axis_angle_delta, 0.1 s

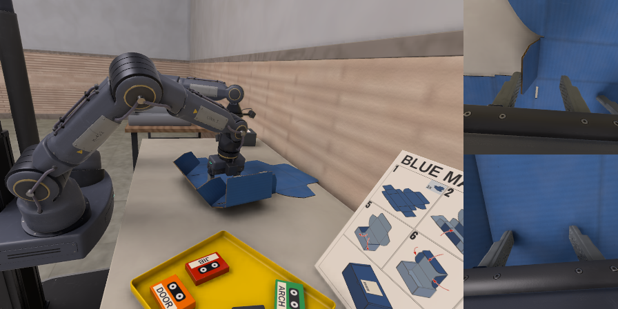R 537 -134 16, -3 20 -98, 98 18 0, 80. L 627 41 85, 1 -5 -100, 18 -98 5, 56. Base. Camera 304 -879 397, 31 89 -32, 95 -31 6

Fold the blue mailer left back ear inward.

right position: -0.1 -0.1 -1.3; rotation: 0.41 0.78 0.48 0.2
left position: 0.7 -3.5 -0.3; rotation: -0.99 -0.17 0.00 2.4; gripper: 5.5
base: 0.0 0.0 0.0
